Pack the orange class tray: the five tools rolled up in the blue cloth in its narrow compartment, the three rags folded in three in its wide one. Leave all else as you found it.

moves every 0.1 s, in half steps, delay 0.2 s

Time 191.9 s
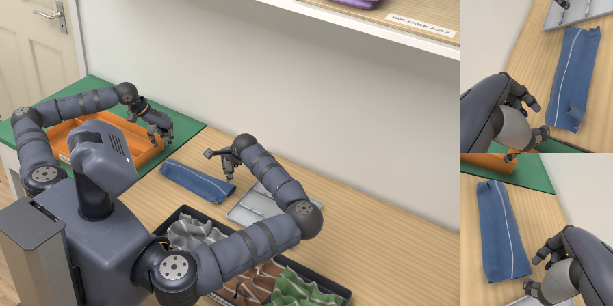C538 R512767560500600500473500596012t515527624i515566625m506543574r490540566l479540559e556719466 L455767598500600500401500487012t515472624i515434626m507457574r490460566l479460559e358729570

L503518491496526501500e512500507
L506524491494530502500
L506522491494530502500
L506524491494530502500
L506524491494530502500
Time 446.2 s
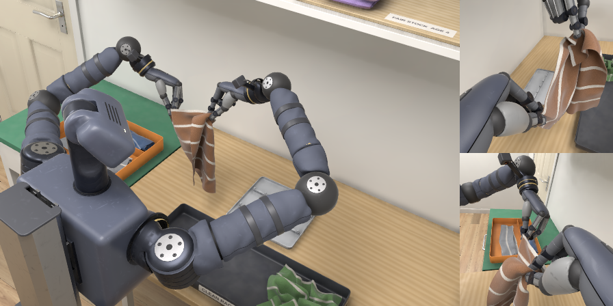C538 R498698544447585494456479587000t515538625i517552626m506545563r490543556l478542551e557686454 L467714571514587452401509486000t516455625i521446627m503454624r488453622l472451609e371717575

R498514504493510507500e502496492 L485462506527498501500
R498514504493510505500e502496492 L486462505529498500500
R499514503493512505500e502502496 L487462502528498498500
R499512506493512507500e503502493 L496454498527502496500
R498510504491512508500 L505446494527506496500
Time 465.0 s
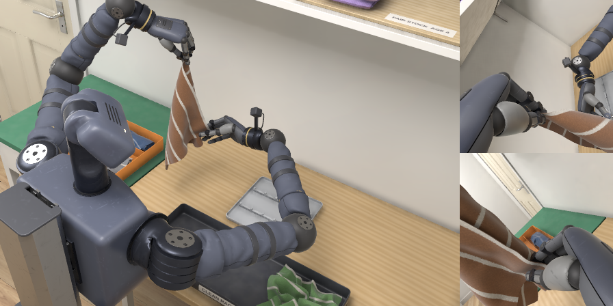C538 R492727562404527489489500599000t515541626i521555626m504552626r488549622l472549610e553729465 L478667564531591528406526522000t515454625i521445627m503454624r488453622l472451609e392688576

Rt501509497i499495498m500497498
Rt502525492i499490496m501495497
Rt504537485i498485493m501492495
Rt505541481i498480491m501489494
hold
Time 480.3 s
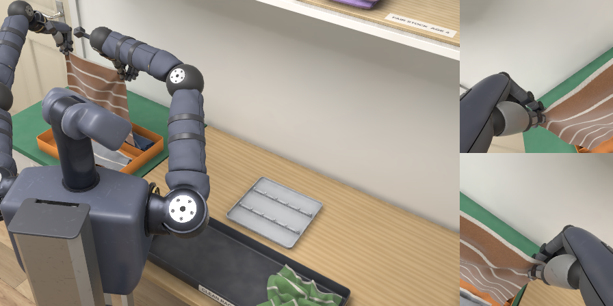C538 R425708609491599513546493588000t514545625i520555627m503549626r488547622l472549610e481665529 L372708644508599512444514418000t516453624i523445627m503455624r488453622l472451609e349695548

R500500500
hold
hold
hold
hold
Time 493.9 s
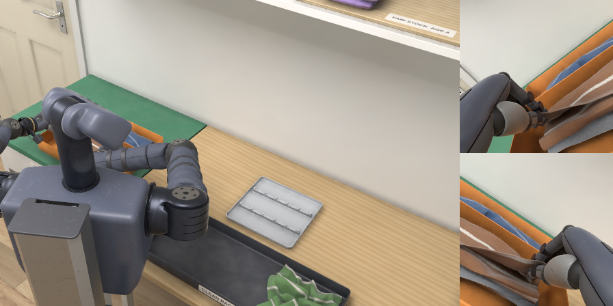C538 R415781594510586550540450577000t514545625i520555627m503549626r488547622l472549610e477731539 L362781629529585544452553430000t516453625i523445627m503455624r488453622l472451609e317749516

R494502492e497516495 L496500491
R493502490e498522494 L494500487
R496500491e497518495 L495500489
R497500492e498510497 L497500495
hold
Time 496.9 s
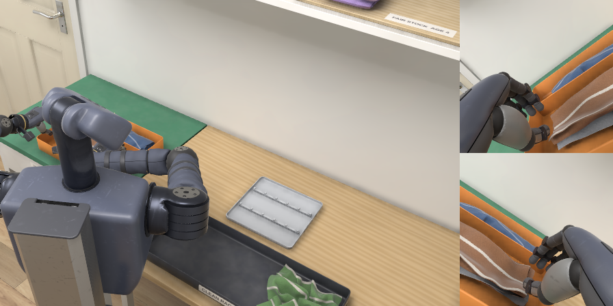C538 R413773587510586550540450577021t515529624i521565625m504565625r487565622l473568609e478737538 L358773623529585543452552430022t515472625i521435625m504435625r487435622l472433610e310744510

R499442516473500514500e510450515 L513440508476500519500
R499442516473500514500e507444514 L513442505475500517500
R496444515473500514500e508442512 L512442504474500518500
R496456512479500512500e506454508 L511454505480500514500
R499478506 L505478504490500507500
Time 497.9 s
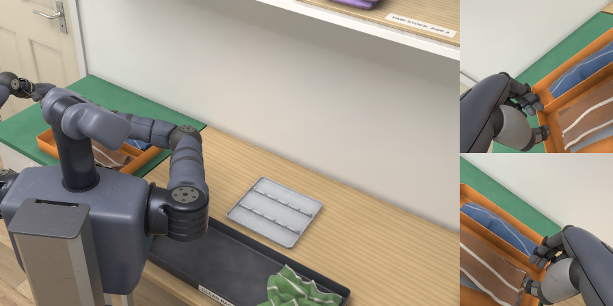C538 R411755590496598522546483587021t515529624i521565625m504565625r487565622l473568609e480721542 L361754623512598517445521419022t515472625i521435625m504435625r487435622l472433610e314728524

B500500473
R504500502 L506500501 B500500458
R506500501 B500500447
L506500501 B500500437
R503500498 L504498499 B500500431
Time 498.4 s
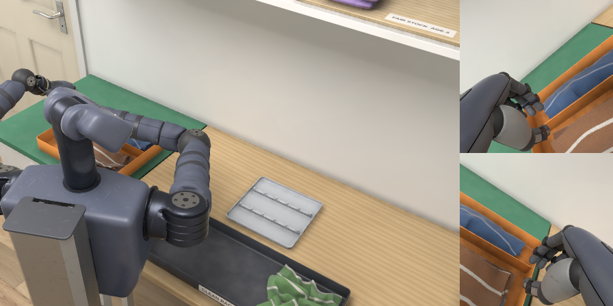C538 R424755592498598522554483583021t515529624i521565625m504565625r487565622l473568609e487721538 L378755629514598516437521425022t515472625i521435625m504435625r487435622l472433610e319728532

B500500427
R502498499 B500500427
B500500429
L500500500 B500500434
B500500442
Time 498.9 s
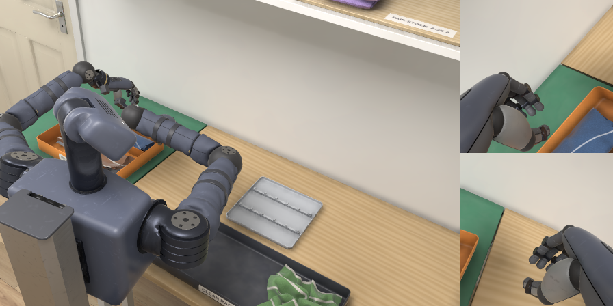C538 R463755587504598522574483566021t515529624i521565625m504565625r487565622l473568609e509721519 L428754636517598511420521444022t515472625i521435625m504435625r487435622l472433610e345728558

B500500453
L497498499 B500500465
R496500501 L496498501 B500500478
hold
R496500501 L494500502
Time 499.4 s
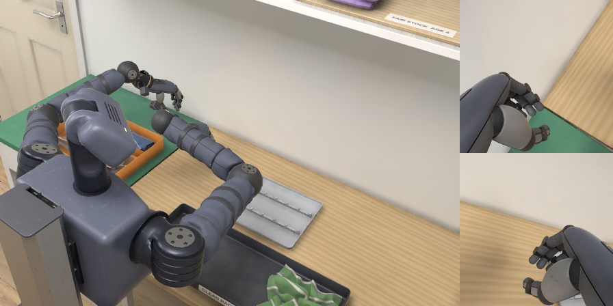C538 R488754579507598521584483551021t515529624i521565625m504565625r487565622l473568609e521721502 L463754632519598508411521460022t515471625i521435625m504435625r487435622l472433610e369728572

hold
hold
hold
hold
Rt500499501i500503501m500499499
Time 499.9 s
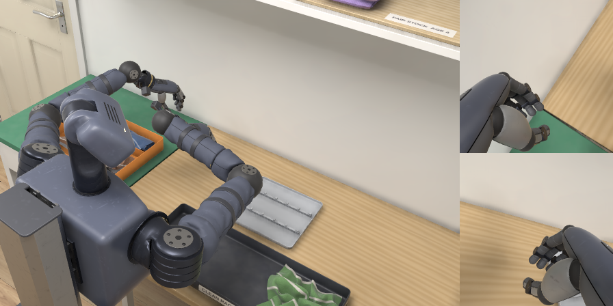C538 R488755578508598521585483550021t515529624i521565625m504565625r487565622l473568609e522721500 L463754633519598508411521460022t515472625i521435625m504435625r487435622l472433610e371728573

Rt499489502i499513503m500490492r501495497l500498499
Rt500475502i497528502m501481475r502481483l503485493
Rt500466499i495534498m501479462r503473461l506473477
Rt501470497i496527495m502489460r501482456l506474460
Rt500481496i497515496m501499477r500494466l503486461
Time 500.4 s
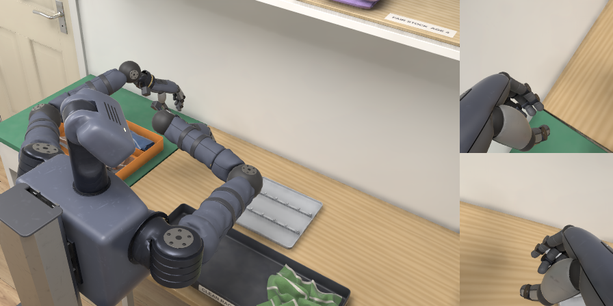C538 R488755578508598521585483550039t515513627i519585629m504550609r489552612l475558605e522721500 L463754633519598508411521460022t515472625i521435625m504435625r487435622l472433610e371728573

Rm500499490r500502484l500499475
Rm500500495r501500494l500501489
Rr501500498l500501497
Rr500500498l500500498
Rr500500497
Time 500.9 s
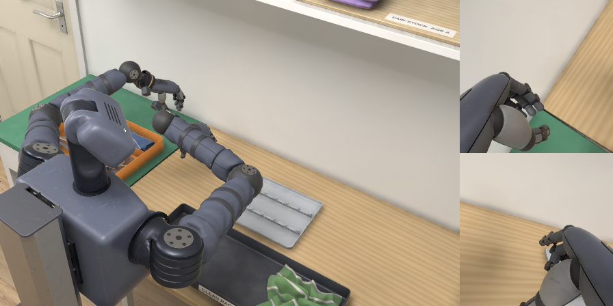C538 R488755578508598521585483550071t515488623i515606624m506543576r490540570l479539561e522721500 L463754633519598508411521460022t515472625i521435625m504435625r487435622l472433610e371728573

R504498495500498500500t500511502i500495502r500500497 L501498497497500499500t500504500i500495500m500495500r500495500l500495500
R522494475499486496500t500518502i500488502e543478478 L503490491491502497500t500513500i500487500m500487500r500487500l501488500
R539492454497476492500i500487501e569464463 L508480483482504495500t500515500i500485500m500486500r500486500l501487500
R548490446494474492500t500512500i500487500 L511478478478504496500m500489500r500489500l500489499
R548490446494472492500t500511500i500489500 L510478476478504496500
R546490447496472491500t500512500i500487500 L508478480478504496500
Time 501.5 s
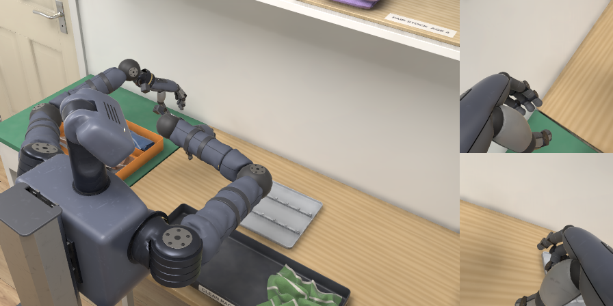C538 R492754574509597521579480558051t515503625i515595626m506543574r490540566l478539560e530717496 L464753631521598501410520460042t515481625i521424625m504425625r487424622l473423610e372728573

R543492446496472491500t500507500i500488500 L508480480477504494500
R546490447496472491500i499496500e560482432 L509482477478504493500
R546490447495472493500t500502500i499496500e557488424 L509482477479504495500
R546490447495472493500t500501500i500497500l501500499e554502419 L508480480478504496500
R546492447496472491500t501509498i502488498m500500498r500500498l501500498 L510480479478504496500
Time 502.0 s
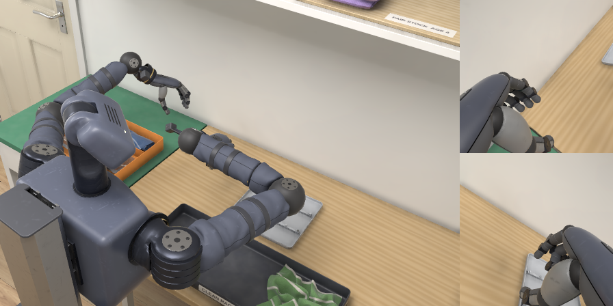C538 R505751559512597520559477577030t515516625i515578625m506543574r490540566l478539560e548714479 L467747624526594479410516460053t515487625i521420625m504419625r487419622l472417609e376728574

R546492447496472491500t501503499i501496499m500501500r500500499l500500499 L510484479478504496500
R546490447496472491500t500499500i500502500m500500501r500501500 L508480480477504494500
R543498442496474491500r500500501l500500501 L507484478477504494500
R541504436494474492500 L509488477479504495500
R541508436495472493500t500499500 L509492477479504495500
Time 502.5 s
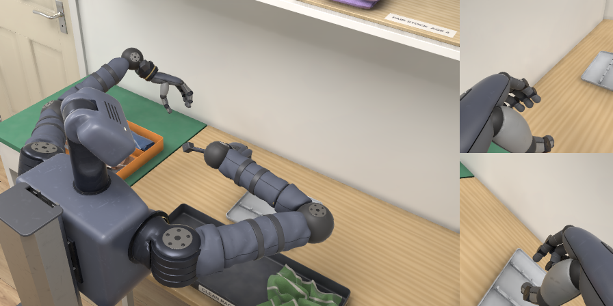C538 R518749544515597520534476591023t515520624i516572625m506544574r490540565l479539559e561713456 L469742617529587459409511460053t515487625i521420625m504419625r487419622l472417609e379726575

R541508436497472492500 L510492479477504494500
R542508435496472491500 L510490479477504494500
R542508435496472491500 L509490477478504496500
R541508436496472491500 L509492477478504496500
R541506436496472491500 L510492479478504493500
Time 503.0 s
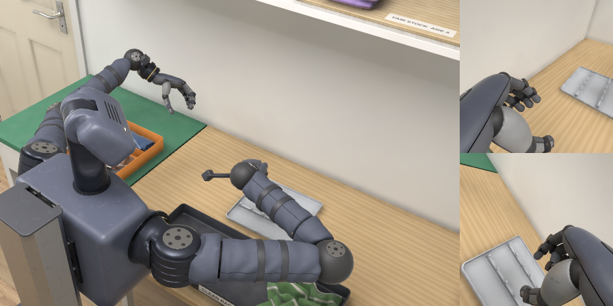C538 R529750527518596521508478597027t515517624i515576625m506543575r490540566l479539560e566713427 L472738611531574441408508462053t515487625i521420625m504419625r487419622l472417609e383728575

R541506436494472492500 L510492479478504493500
R542508435494472492500 L509492477478504496500
R542508435496472491500 L509492477478504496500
R542510437496472491500 L509492477478504496500
R536520444496472491500 L509496477477504494500
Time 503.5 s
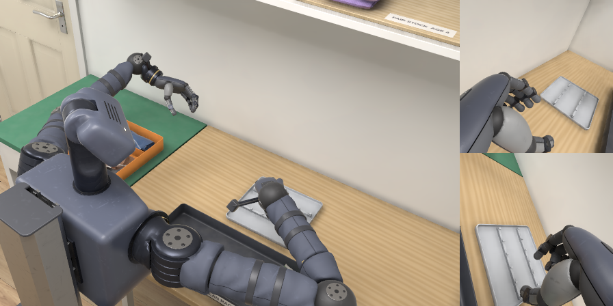C538 R541752509521595522480482596027t515517624i515576625m506543575r490540566l479539560e561711399 L474735604532559426407505464053t515487625i521420625m504419625r487419622l472417609e385731575

R533530449496472491500 L510500479477504494500
R531534450496470491500 L510502479477504494500
R533534449496470491500 L510500476477504494500
R532534447496470491500 L509500474477504494500
R532534447496470491500e480504475 L510498476478504496500
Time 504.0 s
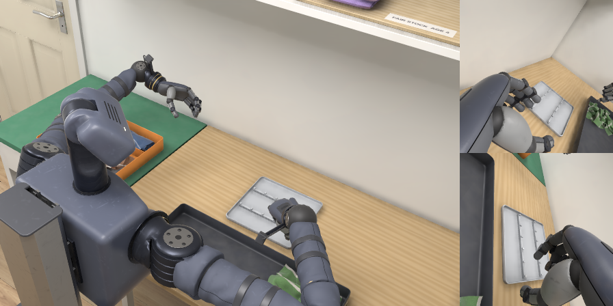C538 R551758494523594525454487588027t515517624i515576625m506543575r490540566l479539560e553710383 L477734597531540414406502467053t515487625i521420625m504419625r487419622l472417609e388735574

R531534450495470489500e484508480 L510500476478504496500e501518494
R531534450495470489500 L510500476477504494500e500518493
R533532449496470491500 L510502476478504493500e502520492
R528532452494474492500 L509502477479504495500
R518518473497484495500
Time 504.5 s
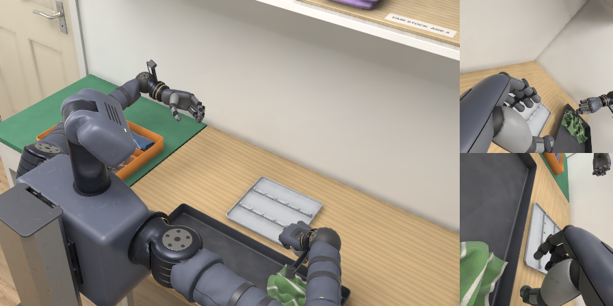C538 R560767480524593528431496573027t515517624i515576625m506543575r490540566l479539560e548710376 L480733590530519406405500470053t515487625i521420625m504419625r487419622l472417609e388741572

L501500497
hold
hold
R507506493497496502500t500503500i500497500
R517514486495492503500t500506500i500495500m500500499r500500499
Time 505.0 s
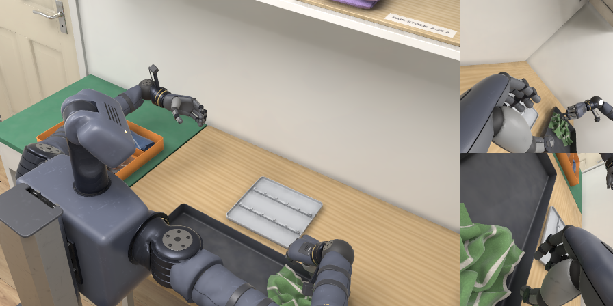C538 R564772474523593529423500563027t515517624i515576625m506543575r490540566l479539560e547711374 L481733587528509405404500472053t515487625i521420625m504419625r487419622l472417609e389743571

R523518484493492505500t500503500i500498500m500501500r499500500
R523518484493492505500t500506499i500494499m500500499r500500499
R523518484493490505500t500499500i499500500m500500501r500500501
R520518484495492503500
R513520491497496502500
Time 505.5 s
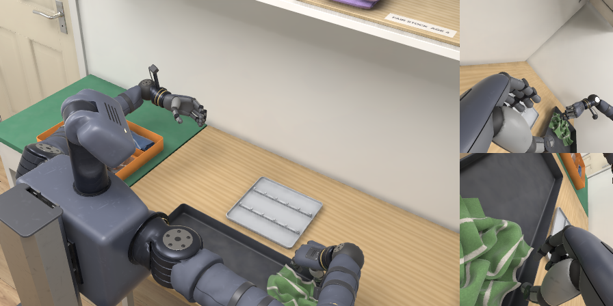C538 R568775470519595526419500559021t515522624i515572625m506544574r490540566l479539560e549711377 L481733587528510405404500472053t515487625i521420625m504419625r487419622l472417609e389743571

R506524498i500501500
R503524501
R504522499
R503522501
R504524502
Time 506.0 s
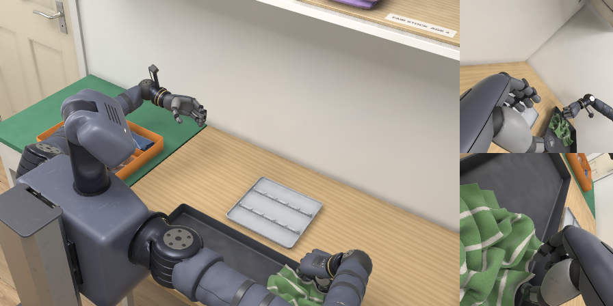C538 R571781468516596524417500555022t515521624i515573625m506543575r490540567l479539560e551711380 L481733587528510405404500472053t515487625i521420625m504419625r487419622l472417609e389743571

R504524502
R503522501
R500514500
R500504500
hold
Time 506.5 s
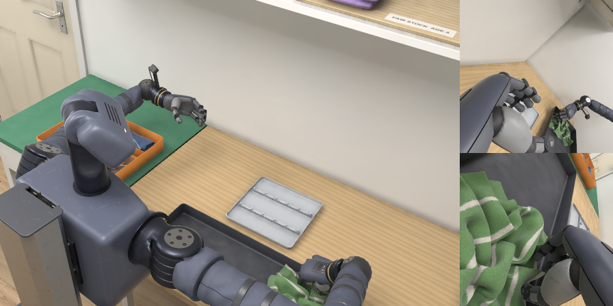C538 R572787468516596524417500555023t515521624i515573625m506543575r490540567l479539560e552712382 L481733587528510405404500472053t515487625i521420625m504419625r487419622l472417609e389743571

hold
Rt500504500i500497500
Rt500505500i500496500
hold
Rt500504500i500496500
Rt500504500i500496500
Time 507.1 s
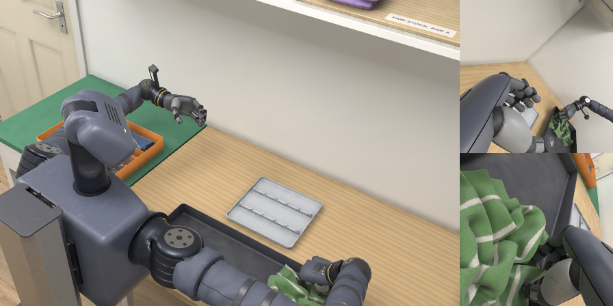C538 R572788468516596524417500555018t515524624i515570625m506543575r490540567l479539560e552712382 L481733587528510405404500472053t515487625i521420625m504419625r487419622l472417609e389743571

Ri500496500
Rt500504500i500496500
Rt500504500i500496500
Ri500496500
Rt500504500i500496500
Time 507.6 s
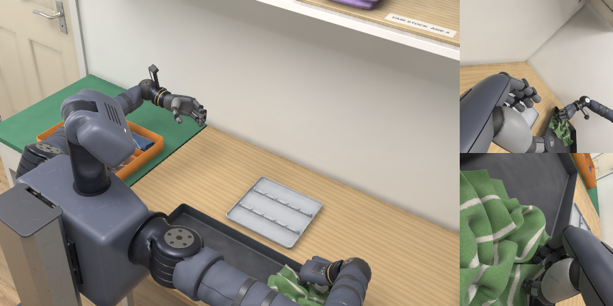C538 R572788468516596524417500555010t515529624i515565625m506543575r490540567l479539560e552712382 L481733587528510405404500472053t515487625i521420625m504419625r487419622l472417609e389743571

Rt500504500i500495500
Rt500504500i501495500
Rt500504500i501495500
Rt500504500i501495500
Rt500504500i500495500
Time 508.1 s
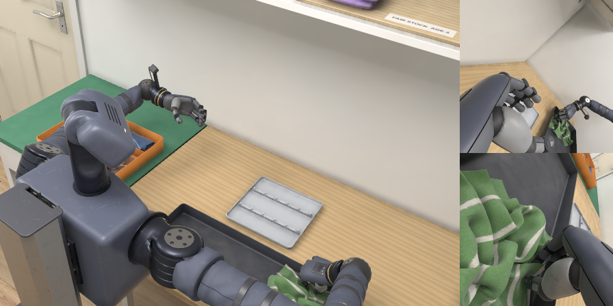C538 R572788468516596524417500555001t515535624i516559625m506543575r490540567l479539560e552712382 L481733587528510405404500472053t515487625i521420625m504419625r487419622l472417609e389743571

Rt500504500i500495500
Rt499504500i500495500
Rt500505500i501494499
Rt500507500i501493498
Rt500507499i501496499
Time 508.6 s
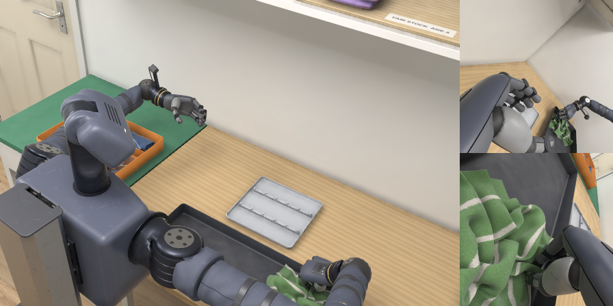C538 R572788468516596524417500555000t515538625i516554626m506543575r490540567l479539560e552712382 L481733587528510405404500472053t515487625i521420625m504419625r487419622l472417609e389743571

Rt502517494i503484494m500500498r500500498l500500499
Rt503528487i505472487m500500497r500500497l500500497
Rt504536481i507464480l501500497
Rm500500497r500500497
Rm500500497r500500497l501501498
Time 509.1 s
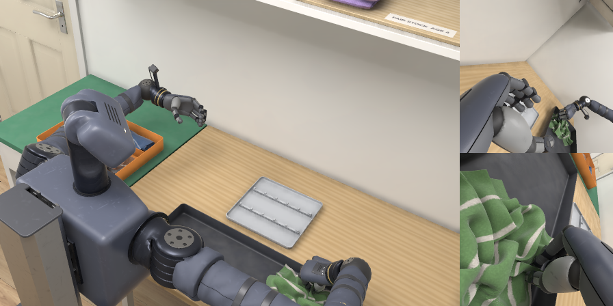C538 R572788468516596524417500555000t515539626i517553626m506543573r490540564l479539558e552712382 L481733587528510405404500472053t515487625i521420625m504419625r487419622l472417609e389743571

Rm500500497l500500498
Rm500500497r500500497l500500498
Rm500500497r500500497l500500498
Rm500500497l500501498
Rm500500497r500501497l500501498
Rm500500497l500501498
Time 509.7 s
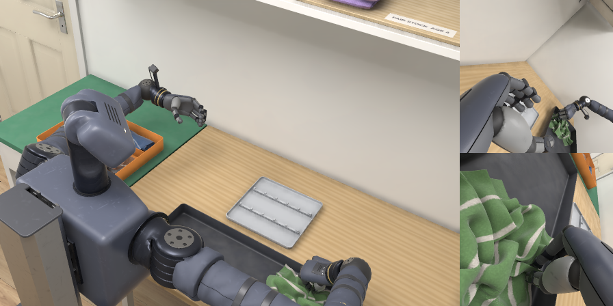C538 R572788468516596524417500555000t515539625i516553626m506544567r490540559l479540554e552712382 L481733587528510405404500472053t515487625i521420625m504419625r487419622l472417609e389743571

hold
Rm500501498r499501499l500501499
Rl500501499
Rr499501499
Rm500501499r500502499
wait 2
R497482499
R494464499
R494456499
